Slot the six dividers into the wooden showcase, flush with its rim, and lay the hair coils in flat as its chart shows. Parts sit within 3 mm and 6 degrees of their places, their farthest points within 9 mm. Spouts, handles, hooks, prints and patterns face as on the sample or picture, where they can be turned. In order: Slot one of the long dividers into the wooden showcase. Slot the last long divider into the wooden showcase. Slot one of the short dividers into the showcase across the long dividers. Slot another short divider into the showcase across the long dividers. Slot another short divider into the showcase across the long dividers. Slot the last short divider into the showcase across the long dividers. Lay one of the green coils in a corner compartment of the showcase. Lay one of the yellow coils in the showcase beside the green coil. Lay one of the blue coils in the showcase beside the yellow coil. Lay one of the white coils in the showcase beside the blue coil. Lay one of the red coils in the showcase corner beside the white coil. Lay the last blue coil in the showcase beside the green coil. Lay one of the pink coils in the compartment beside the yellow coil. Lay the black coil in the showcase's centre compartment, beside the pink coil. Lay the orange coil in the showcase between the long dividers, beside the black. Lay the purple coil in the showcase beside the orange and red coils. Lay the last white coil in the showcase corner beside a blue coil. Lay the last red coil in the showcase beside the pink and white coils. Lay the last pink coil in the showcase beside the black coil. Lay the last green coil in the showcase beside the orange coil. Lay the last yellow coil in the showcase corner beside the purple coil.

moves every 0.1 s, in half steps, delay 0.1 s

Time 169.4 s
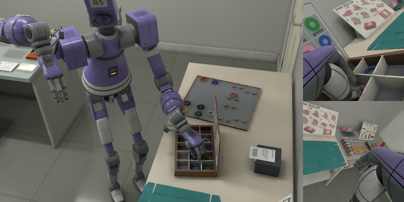C540 R399709522500600500543500410096t515488623i521606624m504606625r487607622e334684591 L532843548519593467440537571003t515466624i516440625m506456574r490460566e496807655

L499444525506500504500
L497444548512500507500
L497460575516500510500
L496482596519500511500t500501500i500499500
L496496606519502511500e527484583
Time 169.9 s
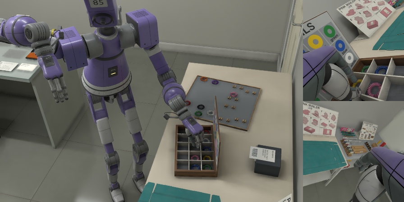C540 R399709522500600500543500410096t515488623i521606624m504606625r487607622e334684591 L532831560514596475438528573004t515466624i516440625m506456574r490460566e501806662

L500500605519502511500e528478584
L506502608518500509500e524474586
L510502607516500510500
L513502605513500509500
L516500606512500507500
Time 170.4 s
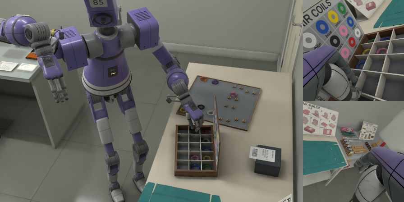C540 R399710522500600500543500410096t515488623i521606624m504606625r487607622e334684591 L533831589506599490437512577005t515467624i516439625m506456574r490460566e507800684

L521500606512500507500
L521500603512502507500
L525502601509500505500
L528502602506500504500
L532500602
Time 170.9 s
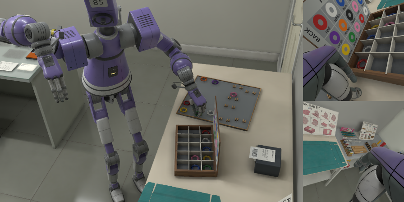C540 R399709522500600500543500410096t515488623i521606624m504606625r487607622e334684591 L539831617501600499437501578005t515467624i516439625m506456574r490460566e510786708

L537502602
L539514599
L537526589
L527538565
L515546535
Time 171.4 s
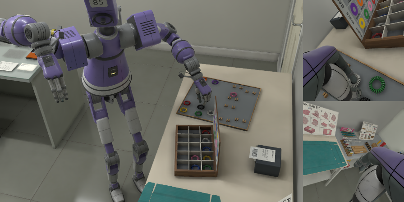C540 R399709522500600500543500410096t515488623i521606624m504606625r487607622e334684591 L549835642500600500437500578005t515467624i516439625m506456574r490460566e504770726

L505534515
hold
hold
L500500500
L500502500
L499510498
